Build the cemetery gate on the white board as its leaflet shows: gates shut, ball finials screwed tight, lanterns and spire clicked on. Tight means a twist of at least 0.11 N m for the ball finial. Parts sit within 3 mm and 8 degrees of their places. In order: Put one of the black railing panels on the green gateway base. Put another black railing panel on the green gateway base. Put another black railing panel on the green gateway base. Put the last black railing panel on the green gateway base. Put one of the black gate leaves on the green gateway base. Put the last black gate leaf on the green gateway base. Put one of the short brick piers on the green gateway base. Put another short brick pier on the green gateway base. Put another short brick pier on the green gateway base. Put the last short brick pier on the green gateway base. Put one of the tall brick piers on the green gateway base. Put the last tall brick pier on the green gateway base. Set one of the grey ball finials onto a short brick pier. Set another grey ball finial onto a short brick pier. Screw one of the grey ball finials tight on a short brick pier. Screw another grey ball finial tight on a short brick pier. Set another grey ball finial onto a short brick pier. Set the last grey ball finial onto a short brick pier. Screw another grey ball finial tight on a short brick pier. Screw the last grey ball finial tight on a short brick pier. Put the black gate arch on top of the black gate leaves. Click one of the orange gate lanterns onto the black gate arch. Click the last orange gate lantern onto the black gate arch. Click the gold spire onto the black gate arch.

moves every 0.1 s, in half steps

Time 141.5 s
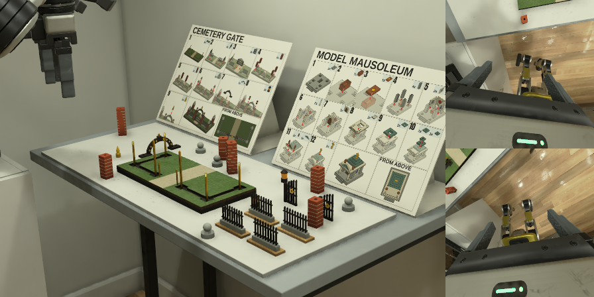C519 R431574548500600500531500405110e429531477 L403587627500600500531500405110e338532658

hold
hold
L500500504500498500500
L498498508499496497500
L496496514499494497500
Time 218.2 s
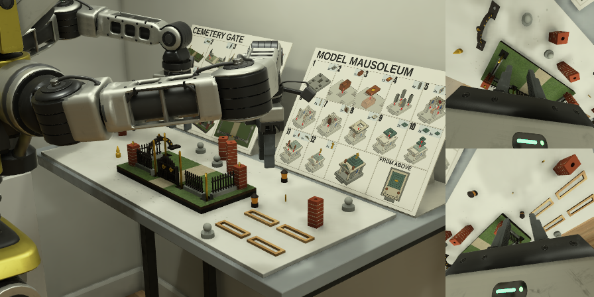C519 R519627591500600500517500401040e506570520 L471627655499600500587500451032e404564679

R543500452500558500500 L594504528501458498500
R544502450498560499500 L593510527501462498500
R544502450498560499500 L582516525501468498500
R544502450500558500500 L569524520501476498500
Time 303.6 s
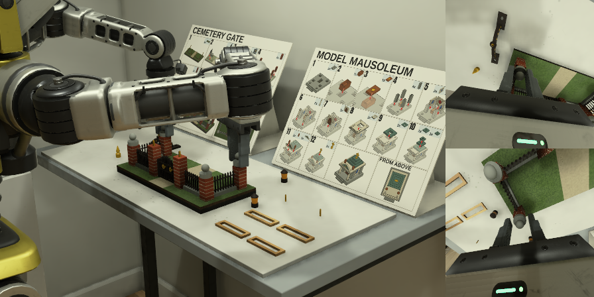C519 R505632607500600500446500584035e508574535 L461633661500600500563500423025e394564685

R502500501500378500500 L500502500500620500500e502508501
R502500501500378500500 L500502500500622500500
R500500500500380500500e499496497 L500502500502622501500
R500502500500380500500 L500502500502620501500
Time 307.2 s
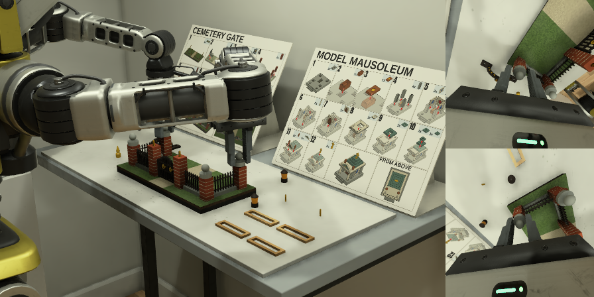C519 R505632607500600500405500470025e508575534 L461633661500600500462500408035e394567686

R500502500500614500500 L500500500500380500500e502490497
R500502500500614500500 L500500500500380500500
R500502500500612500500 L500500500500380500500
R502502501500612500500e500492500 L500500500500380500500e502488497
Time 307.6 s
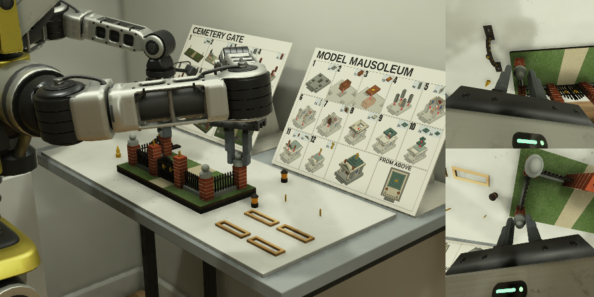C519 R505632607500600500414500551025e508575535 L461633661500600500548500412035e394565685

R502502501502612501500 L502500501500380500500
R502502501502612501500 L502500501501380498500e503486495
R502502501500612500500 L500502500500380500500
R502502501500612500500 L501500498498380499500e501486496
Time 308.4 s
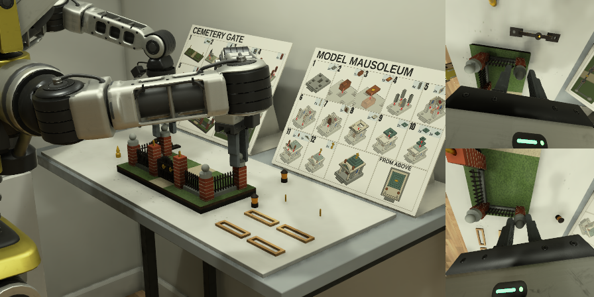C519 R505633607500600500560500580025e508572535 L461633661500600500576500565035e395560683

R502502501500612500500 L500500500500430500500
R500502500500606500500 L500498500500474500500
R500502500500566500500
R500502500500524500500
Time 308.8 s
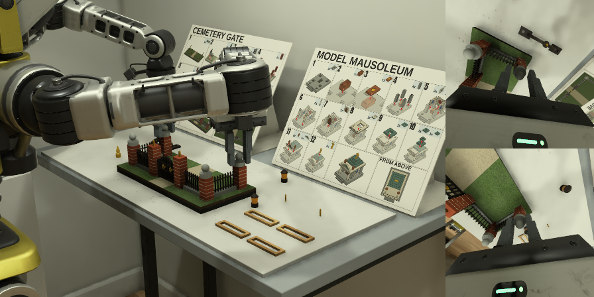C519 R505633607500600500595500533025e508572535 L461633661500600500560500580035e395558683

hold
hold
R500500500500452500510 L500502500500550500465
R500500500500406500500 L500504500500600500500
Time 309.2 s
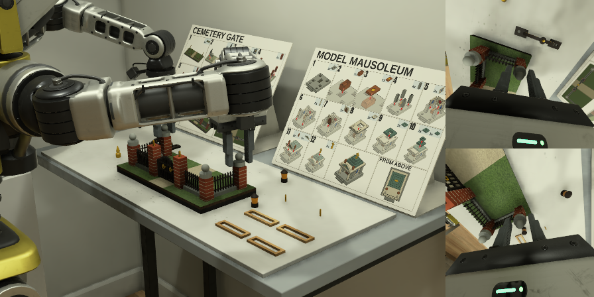C519 R505633607500600500585500553035e508572535 L461633661500600500578500562025e395559683

R500500500500388500500e501498498 L500504500500618500500e499514504
R500500500500388500500 L500502500500620500500
R502498501500388500500 L500502500500620500500
R502500501500388500500 L500502500501620503500e501512503
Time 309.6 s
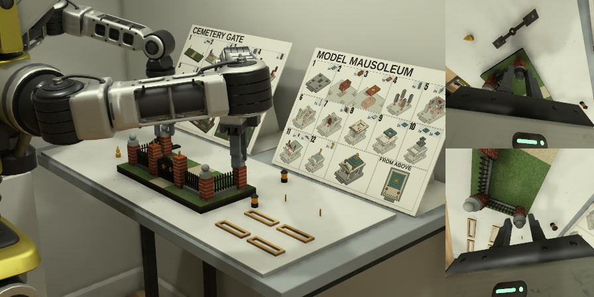C519 R505632607500600500518500598035e508573535 L461633661500600500598500479024e394563684

R500500500500388500500 L500502500502620501500
R500500500500388500500 L500502500500620500500e501512503
R500500500500388500500 L500502500501620503500
R500500500501388498500 L500502500501620503500e502508501
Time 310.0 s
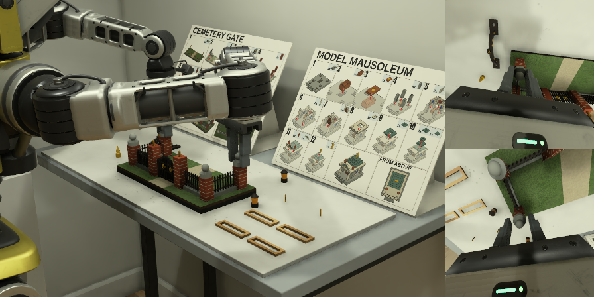C519 R505633607500600500448500585035e508574535 L461633661500600500554500416024e394565685

R500500500500388500500 L500502500500620500500
R500500500500388500500 L500502500500620500500
R500500500500388500500e501498498 L500502500500620500500e503508499
R500500500500388500500 L500502500502620501500
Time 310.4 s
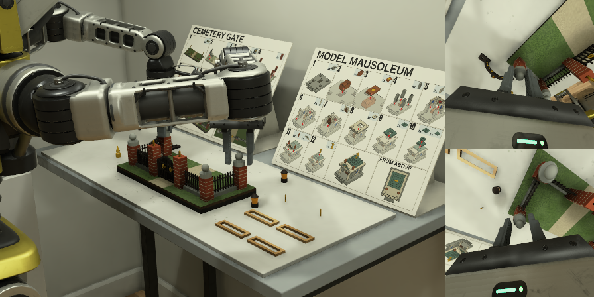C519 R505632607500600500400500508035e508574535 L461633661500600500458500409024e394567686

R500500500500388500500 L500502500502620501500
R500502500500386500500 L500502500500620500500e499506502
R500500500500386500500 L500502500500620500500
R500500500500388500500 L500502500500620500500
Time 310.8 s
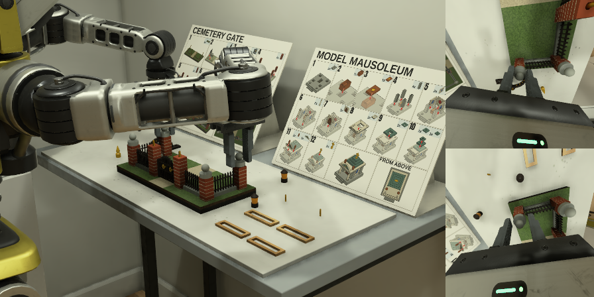C519 R505633607500600500421500439035e508575534 L461633661500600500406500465024e394569686

R500500500500388500500 L500502500500620500500e499508502
R500500500500388500500 L500502500500620500500
R500500500500388500500e499496504 L500502500500620500500
R502500501500388500500 L500502500502620501500e503504499
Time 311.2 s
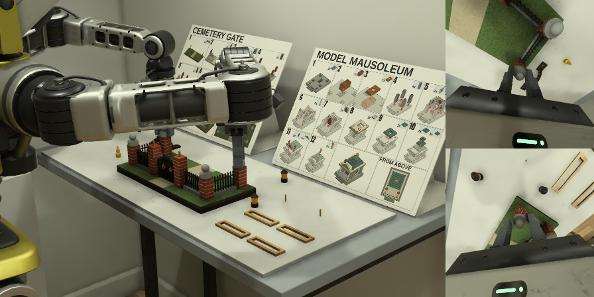C519 R505633607500600501492501400035e508576534 L461633661500600500414500551024e393571686

R502500501500388500500 L500502500502620501500
R500500500500388500500 L502502501502620501500
R500500500498388499500 L502502501500620500500e503504499
R500500500498388499500 L500502500500612500500
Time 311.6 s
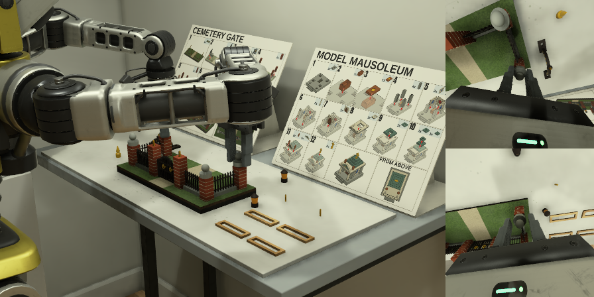C519 R505632607500600500568500427035e508576535 L461633661500600500486500599024e393572686

R500502500500388500500 L500502500500570500500
R500502500500396500500 L500502500500526500500
R500500500500434500500
R500500500500476500500
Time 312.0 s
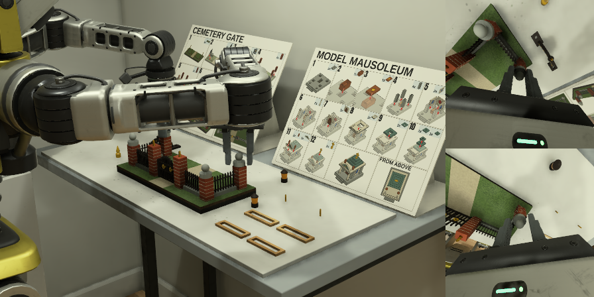C519 R505633607500600500599500489035e508577535 L461633661500600500517500598024e393572687

R500500500500496500500
hold
R502500501500508500465 L500502500500492500511
R502502501500548500500 L500500500500452500500
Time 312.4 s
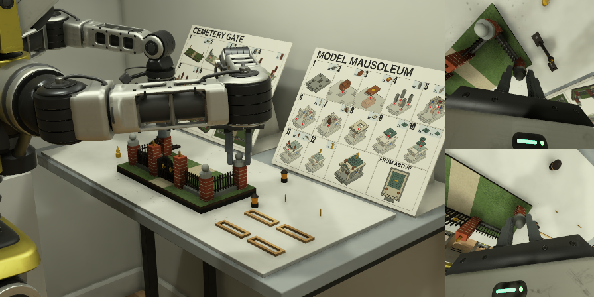C519 R505633607500600500599500483025e508577535 L461633661500600500511500599035e393572687

R500502500500588500500 L500500500500410500500e501492498
R500502500500608500500e500496500 L503498499500390500500
R500502500500612500500 L503498499500386500500
R500502500500612500500 L500498500500386500500
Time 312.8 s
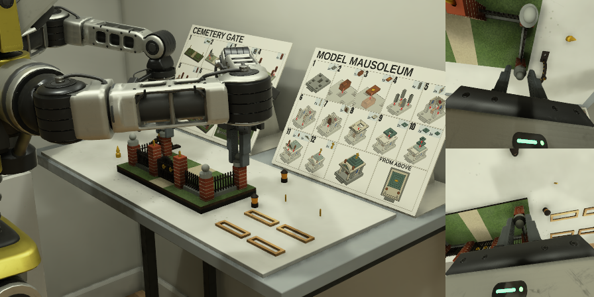C519 R505633607500600500558500418024e508576535 L461633661500600500436500577035e394571686

R500502500500612500500 L499500502500386500500e501494498
R500502500500612500500e499494497 L499500502500386500500
R500502500500612500500 L500500500500386500500
R500502500500612500500 L501500498500386500500
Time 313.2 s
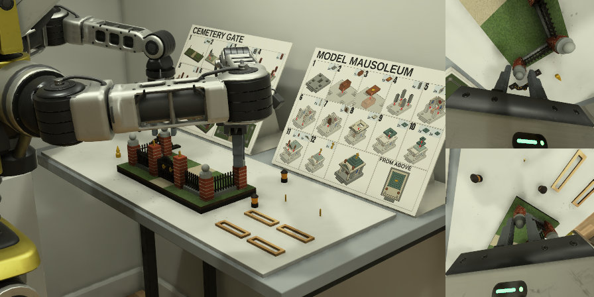C519 R505633607500600500478500402024e508576535 L461633661500600500400500503035e393570686

R500502500500612500500 L502500501500386500500e501490498
R500502500500612500500 L500500500500388500500
R500502500500612500500 L500500500500388500500
R500502500500614500500 L500502500500386500500e502488497
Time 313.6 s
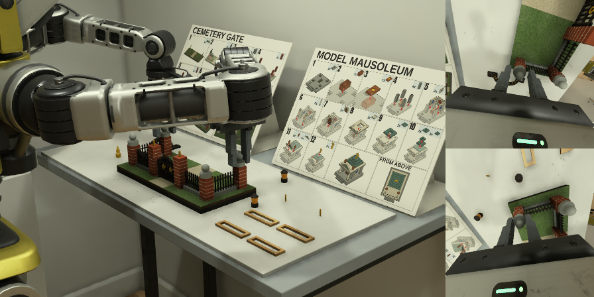C519 R505633607500600500413500451024e508575535 L461633661500600500431500427035e394568686

R500502500500614500500 L500500500500386500500
R500502500500612500500e499492497 L500498500500386500500
R500502500500612500500 L500500500500386500500
R500502500500612500500 L502500501500386500500e502488497
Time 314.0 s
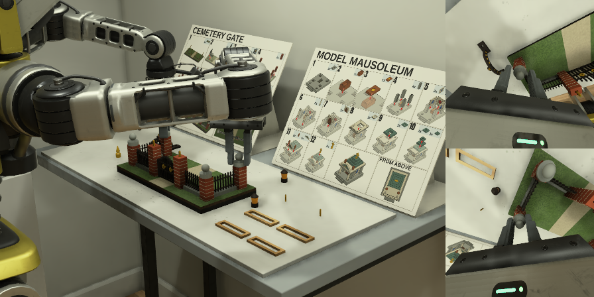C519 R505633607500600500405500532024e508574535 L461633661500600500509500400035e394566685

R500502500500612500500 L500500500500386500500
R500502500500612500500 L500500500500386500500
R500502500500612500500 L500500500500396500500
R500502500502612501500 L500500500500434500500e499490497
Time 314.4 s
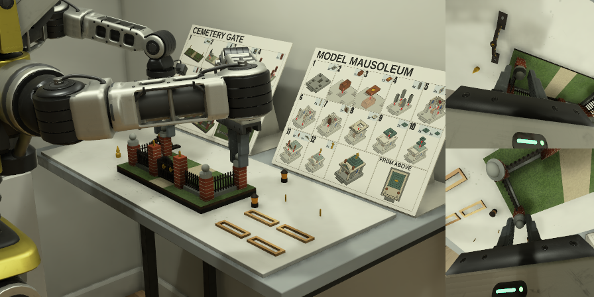C519 R505633607500600500460500592024e508574535 L461633661500600500576500435035e394565685

R500502500502612501500
R500502500500612500500e499492497 L500500500500496500500
R500502500500612500500
R500502500500612500500
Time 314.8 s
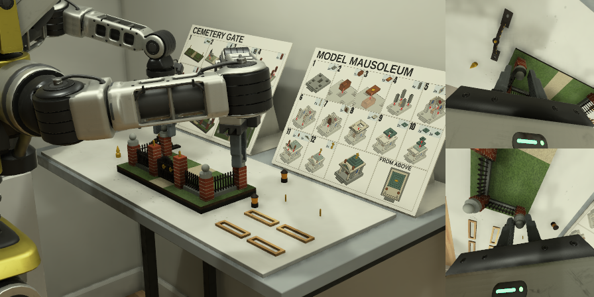C519 R505633607500600500531500595024e508573535 L461633661500600500580500439035e394563684

R500502500500612500500
R500502500500612500500
R500502500500606500500
R500502500500566500500e499492497
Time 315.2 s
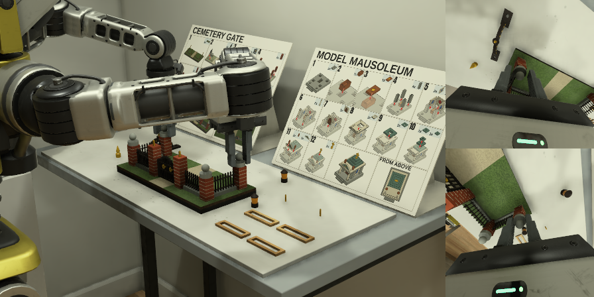C519 R505633607500600500593500537024e508573535 L461633661500600500579500439035e394563684

R500502500500524500500
hold
hold
R500500500500450500511 L500502500500544500465
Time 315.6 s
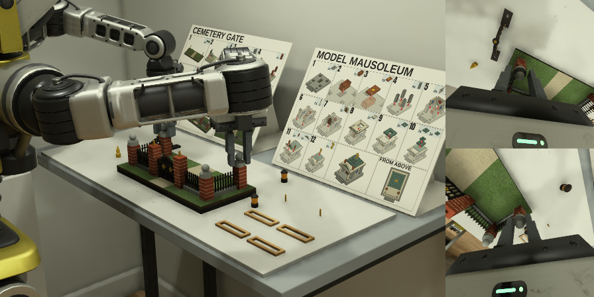C519 R505633607500600500593500536025e508572535 L461633661500600500577500436035e394563685

R500500500500400500500 L500504500500586500500
R500498500500380500500 L500504500500602500500
R500498500500380500500 L500504500500604500500e499508502
R502500501500380500500 L500504500500604500500
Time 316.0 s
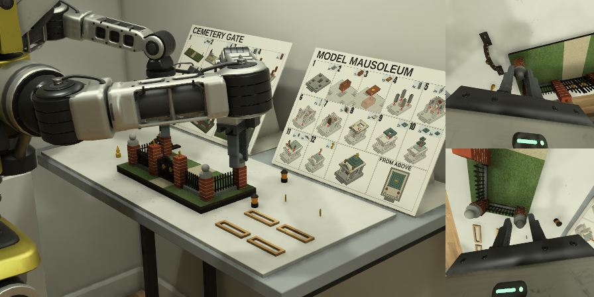C519 R505633607500600500542500591035e508573535 L461633661500600500522500402024e394566685

R502500501500378500500e500500500 L500504500500604500500
R502500501501378498500 L500504500500604500500
R500500500501380498500 L500504500500604500500e502508501
R500502500500380500500 L500504500502604501500
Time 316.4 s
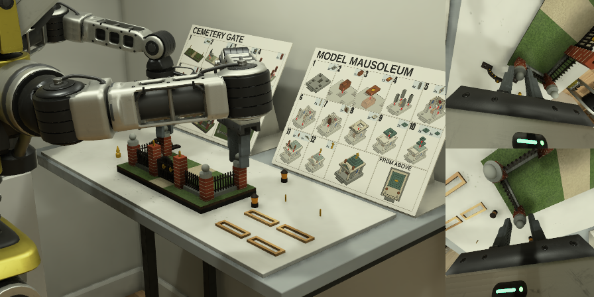C519 R505633607500600500445500584035e508574535 L461633661500600500439500420024e394568686

R500500500500380500500 L500502500502604501500
R500500500500380500500 L500502500500604500500e499508502
R500500500500378500500 L500502500500604500500
R500500500500378500500e500498500 L500502500500604500500e503504499
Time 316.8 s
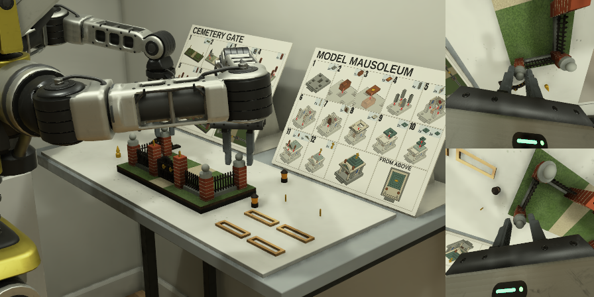C519 R505633607500600500400500509035e508575534 L461633661500600500401500485024e394569686

R500500500500380500500 L500502500500600500500
R500500500500380500500 L500502500500580500500
R500502500500380500500 L500502500500560500500
R502500501500380500500 L500502500502550501500
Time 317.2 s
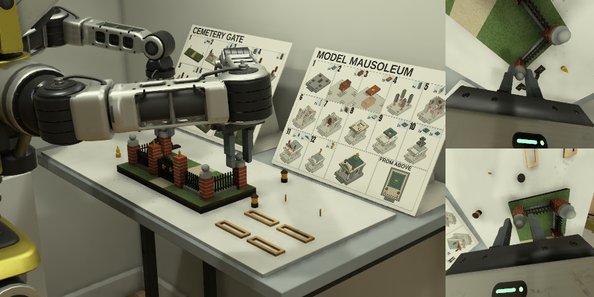C519 R505633607500600500430500428035e508576534 L461633661501600500408500540024e393570686

R500500500500378500500 L500502500502546501500e504496498
R500500500500378500500 L500502500500546500500
R500500500500380500500e500498500 L500502500499546502500
R500500500500380500500 L500502500501546503500
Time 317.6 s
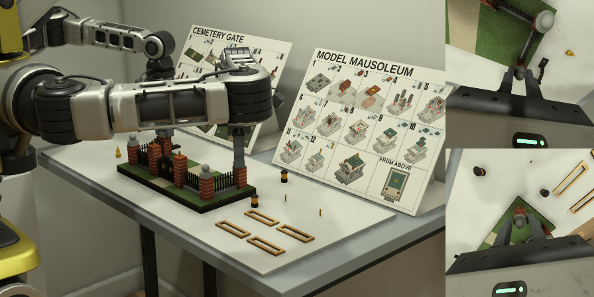C519 R505633607500600500513500401035e508576534 L461633661500600500427500569024e393570686

R500500500500380500500 L500502500502544501500
R500502500500380500500 L500502500500528500500
R502500501501380498500
R502500501501378498500e499496497
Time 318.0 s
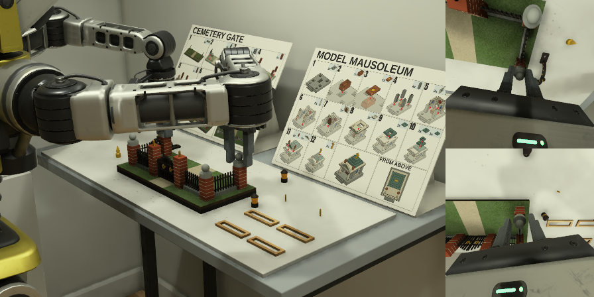C519 R505633607500600501586500448035e508577534 L461633661500600500440500580024e394571686

R500500500500386500500
R500498500498430499500
R500500500498474499500
R500500500500496500500
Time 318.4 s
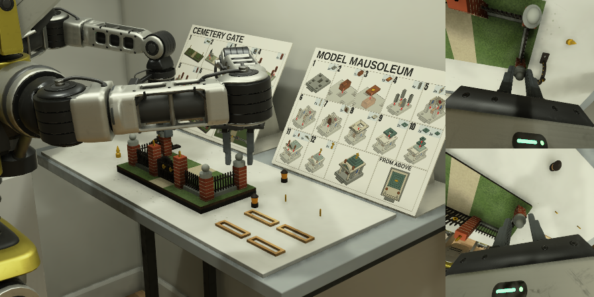C519 R505633607500600500599500489035e508576535 L461633661500600500440500580024e393571686

hold
R500500500500510500465 L500502500500506500500
R500502500500550500500 L500502500500542500500e500496500
R500504500500594500500 L500502500500582500500
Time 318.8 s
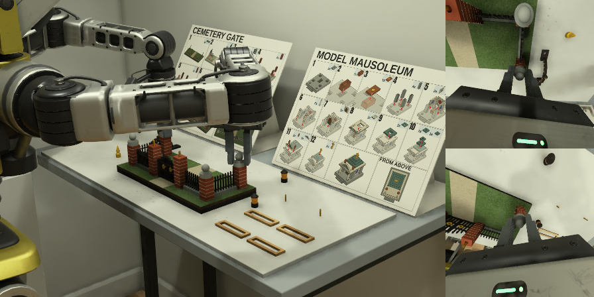C519 R505633607500600500593500464024e508576535 L461633661500600500458500591024e394571686

R500504500500616500500 L500502500500602500500
R500504500500620500500 L500502500500600500500e503504499
R500504500500622500500 L500502500500566500500
R500504500500622500500
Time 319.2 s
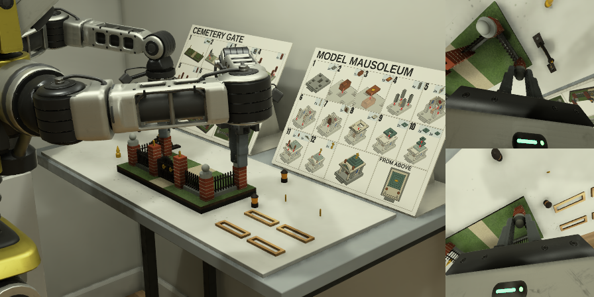C519 R505633607500600500531500405024e508576535 L461633661500600500512500599024e393572686

R500504500500620500500
R500504500502620501500e499494497
R500504500502622501500
R500504500500622500500
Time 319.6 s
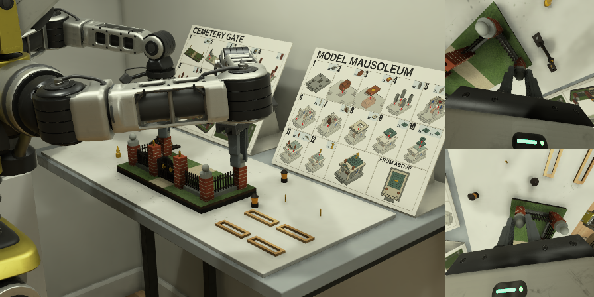C519 R505633607500600500454500411024e508575535 L461633661500600500513500599024e393572686

R500504500500620500500
R500504500500620500500
R500504500500620500500
R500504500502622501500e499494497
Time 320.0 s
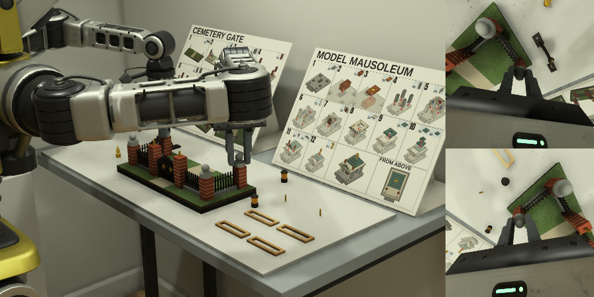C519 R505633607500600500402500480024e508576535 L461633661500600500513500599024e393572686

R500504500502622501500
R500504500500620500500
R500504500499620502500
R500504500499622502500
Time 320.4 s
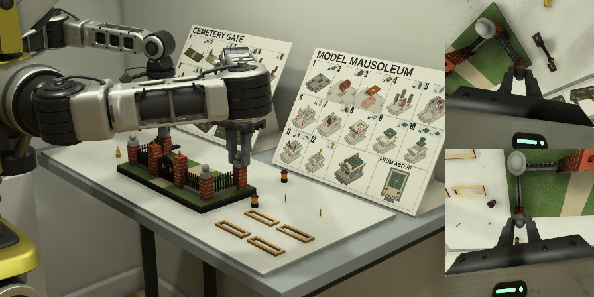C519 R505633607500600500431500572024e508575535 L461633661500600500513500599024e393572686

R500504500500622500500
R500504500500620500500e499492497
R500504500502620501500
R500504500502622501500
